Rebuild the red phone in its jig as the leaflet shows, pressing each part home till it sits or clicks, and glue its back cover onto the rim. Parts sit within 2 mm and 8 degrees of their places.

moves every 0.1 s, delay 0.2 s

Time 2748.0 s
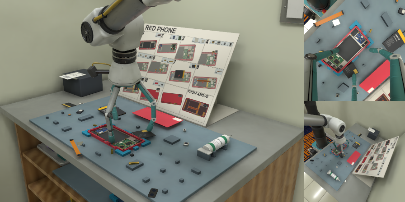C520 R484595448497599515548488587115t500436699i555531700m444532700e516481360

R497506501t500500501
hold
R498505499501500500500
hold
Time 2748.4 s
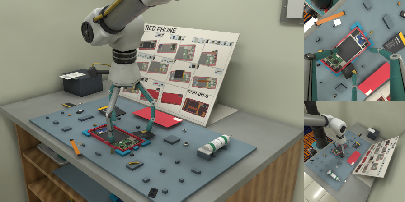C520 R483596448496599514544490589116t500435699i555531700m444532699e516481362

R498506499
Rt500501501m501500501
hold
hold
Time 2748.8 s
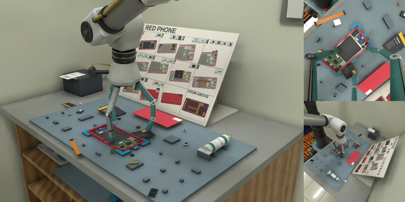C520 R483595449496599514544489589116t500435699i555531700m444532699e516481362

hold
Rt500502500
hold
Rm501501502
hold
Rt500503501
hold
Rm502501501
R498506499t500503500
R500502498501502502500
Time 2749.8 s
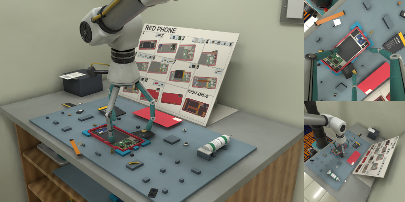C520 R483595448497599514544489589116t500435700i555531700m444532700e516481362

R501497498501505502500
R501496498501505501500
R499496498
Rt500498500m499499500
Rm498499499
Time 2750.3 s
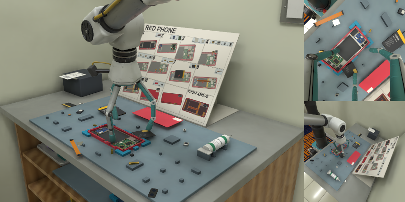C520 R484594448496599515548489587113t500438700i555531700m446533701e516481361

hold
Rm499500499
R499503499
R498507499
R498510500500499500500
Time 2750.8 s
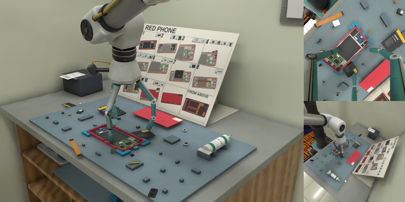C520 R484594448496599515548489587115t500436700i555531700m444532700e516481360

R496509501500496500500
R496507501500494500500
hold
hold
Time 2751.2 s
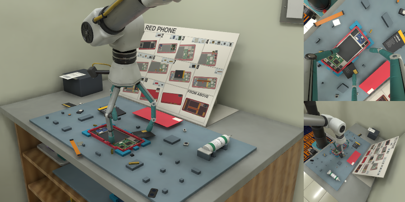C520 R484596448496599514546489588115t500436699i555531700m444532699e516482361

hold
hold
hold
hold
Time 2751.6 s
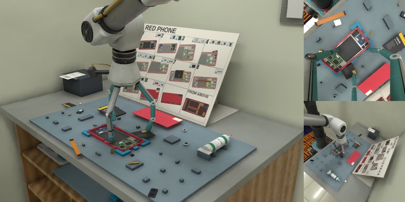C520 R483596448496599514544490589115t500436699i555531700m444532699e516481362

Rm501501501
hold
hold
Rt500501500m501501502
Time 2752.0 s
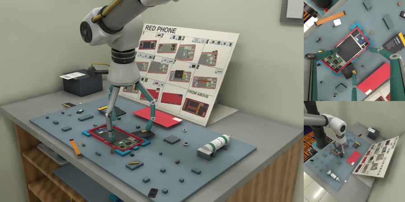C520 R483595448497599514544489589116t500435699i555531700m444532699e516482362

hold
hold
R499507499
Rt500502501
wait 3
R499504498501501502500m501502501
R501499498501504502500e501496498
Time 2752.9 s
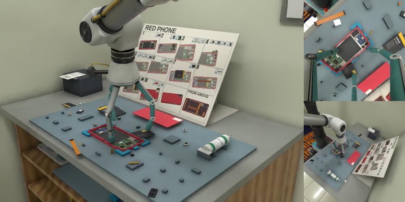C520 R483595448497599514544489589115t500435700i555531700m444532700e516482362

R501496497501505502500t500502500
R501496498500504501500t500502500
Rt500499500
R498498500500501500500m499499499
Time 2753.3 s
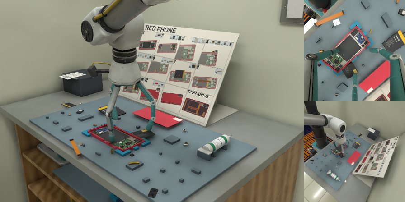C520 R484595448496599514548489587114t500437700i555531700m446534700e516481361

hold
R498500500m499499499
R498501499
R498505499
R497509499501499499500
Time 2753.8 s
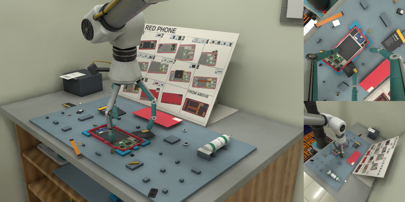C520 R484594448496599514549489587115t500436700i555531700m445533700e516480361

R497510500501497499500
R496508501500494500500
R496507501
hold
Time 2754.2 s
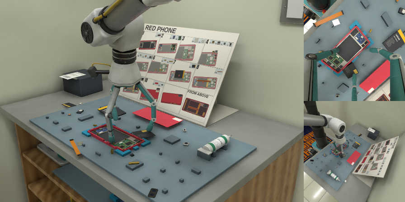C520 R484595448496599515548489587115t500436700i555531700m444532699e516481361

hold
hold
hold
hold
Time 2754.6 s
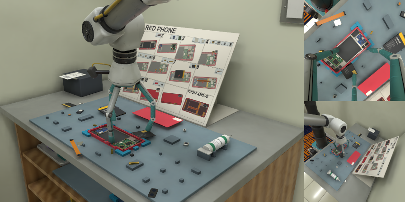C520 R483596448495599513544490589115t500436699i555531700m444532699e516481363

hold
Rm501500501
hold
Rt500501500
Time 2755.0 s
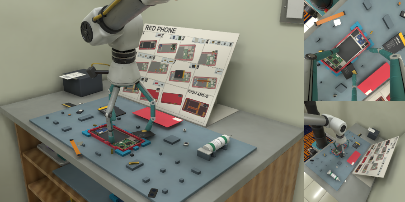C520 R483595449496599514544489589115t500435700i555531700m444532699e516481362

Rm501500502
hold
hold
hold
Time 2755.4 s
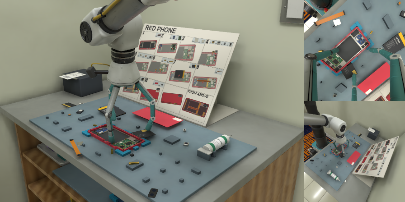C520 R483595449497599514544489589115t500435699i555531700m444532699e516481362

hold
Rt500502500
Rm501501501
R499506498
R500501498501502501500t500502501
R501496497501505501500
R501495497501505501500
R500496498m499499500
Rt500499500
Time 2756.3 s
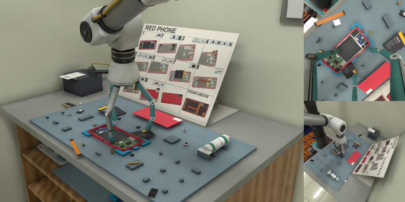C520 R484595448497599514546489588114t500437700i555531700m446533700e516481362

Rm499499499
hold
hold
R498505499
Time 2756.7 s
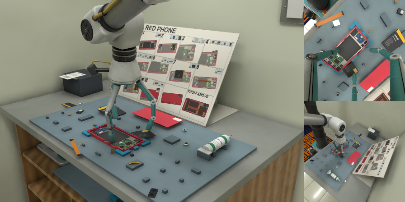C520 R484594448496599515549489587114t500437700i555531700m445532700e516481360

R498509499
R497511500500497500500
R496508501500494500500
R496507501
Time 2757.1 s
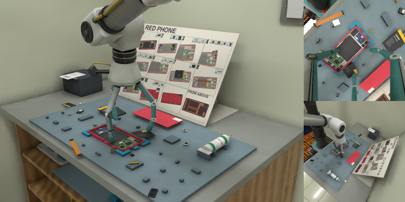C520 R484595448496599515548489587115t500436700i555531700m444532699e516481360

Rt500499500
hold
hold
R498506499m501501501
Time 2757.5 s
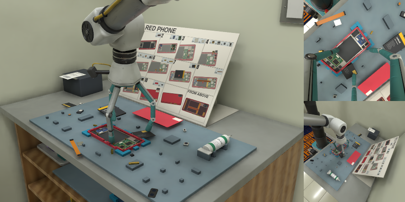C520 R483596448495599513544490589115t500436699i555531700m444531699e516481362

hold
Rm501502501
hold
hold
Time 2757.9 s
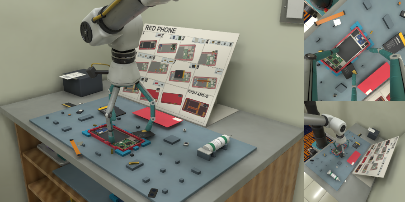C520 R483595448497599514544489589115t500435699i555531700m444531699e516481362

hold
Rt500501501m501503501
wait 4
Rm501503502
hold
R499506499t500501500
R500502498501502502500
R501497497501505502500m501504501
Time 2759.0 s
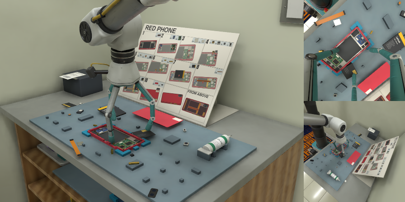C520 R483595448497599514544489589115t500436700i555531700m444531700e516481362

R501496498
R500496498501503501500
Rm499499499
Rt500499500m499497499
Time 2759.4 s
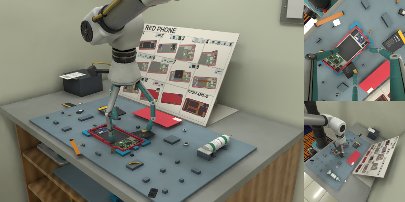C520 R484595448496599514548489587115t500436700i555531700m446535701e516481360

hold
hold
R498505500500500499500
R498510500500499499500e499502507
R496511500500497499500
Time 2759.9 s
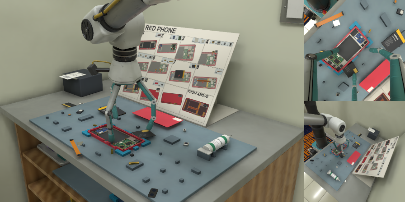C520 R484594448496599515549489587115t500436700i555531700m445532700e516481360

R496508501500494500500
R496507501
hold
hold
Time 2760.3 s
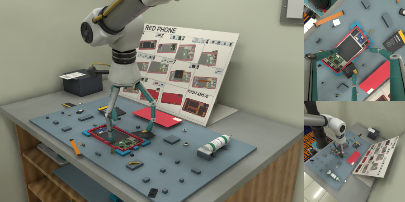C520 R484596448496599514546489588115t500436699i555531700m444532700e516481362

Rt500501500
hold
hold
Rt500502501
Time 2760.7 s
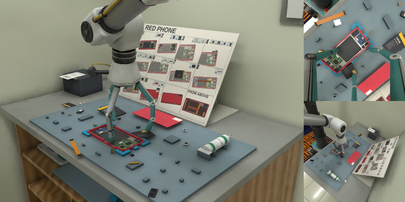C520 R483596448496599514544489589116t500435699i555531700m444532699e516481362

hold
hold
Rm501501501
Rt500503501
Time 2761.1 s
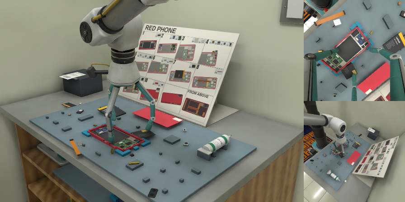C520 R483595448497599514544489589116t500435699i555531700m444532699e516481362

hold
hold
Rt500503500
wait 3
R499506499t500503501
R500501498501502502500
R501497497501505502500
R501496498501505501500t500503500
Rt500500499
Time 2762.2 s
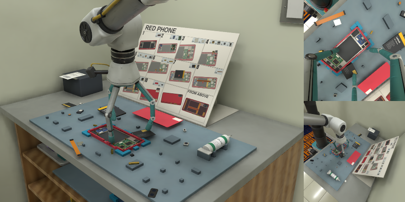C520 R483595448497599514544489589115t500436700i555531700m445532699e516481362

Rt500498499
Rm499499500
Rt500498500
hold
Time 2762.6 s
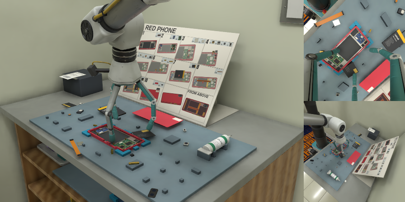C520 R484594448497599515548489587114t500437699i555531700m445533700e516481360

R498502499
R498507499
R497509499500499500500
R496509501500496500500
R496507501500494500500
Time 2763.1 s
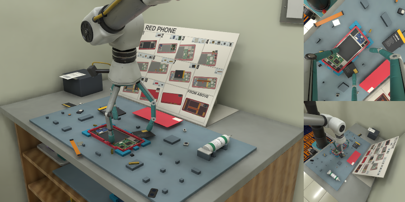C520 R484595448496599515548489587115t500436699i555531700m445532700e516481360

Rm501501500
hold
hold
R498506499501500500500t500501501
